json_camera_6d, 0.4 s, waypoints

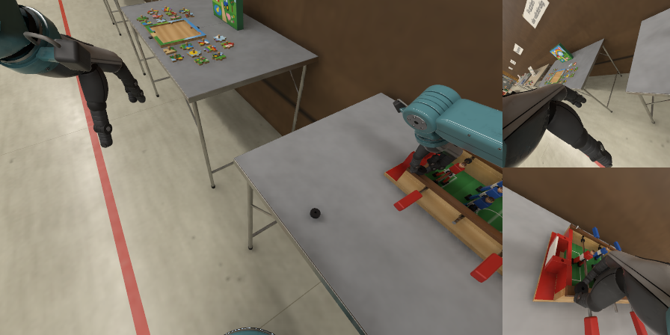R 444 4 588, -1 63 78, 100 3 -1, 9, tips 15 30 124, 15 63 125, 7 45 63. L -214 -87 377, 0 65 76, -8 76 -65, 96, tips 15 12 123, 21 -106 124, 4 -106 125. Base. Camera 556, 0 -63 -77
{"right": {"position": [0.444, 0.004, 0.588], "rotation": [0.030, -0.776, 0.630, 1.000, 0.027, -0.015], "gripper": 0.009, "thumb": [0.015, 0.030, 0.124], "index": [0.015, 0.063, 0.125], "middle": [0.007, 0.045, 0.063]}, "left": {"position": [-0.214, -0.087, 0.377], "rotation": [0.997, 0.064, -0.051, -0.081, 0.756, -0.650], "gripper": 0.096, "thumb": [0.015, 0.012, 0.123], "index": [0.021, -0.106, 0.124], "middle": [0.004, -0.106, 0.125]}, "base": [0.000, 0.000, 0.000]}

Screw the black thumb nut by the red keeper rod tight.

{"right": {"position": [0.444, 0.006, 0.588], "rotation": [0.533, -0.653, 0.538, 0.846, 0.415, -0.334], "gripper": 0.000, "thumb": [0.019, 0.058, 0.113], "index": [0.020, 0.036, 0.114], "middle": [0.007, 0.045, 0.063]}, "left": {"position": [-0.214, -0.087, 0.377], "rotation": [0.997, 0.063, -0.052, -0.082, 0.755, -0.650], "gripper": 0.096, "thumb": [0.015, 0.012, 0.123], "index": [0.021, -0.106, 0.124], "middle": [0.004, -0.106, 0.125]}, "base": [0.000, 0.000, 0.000]}
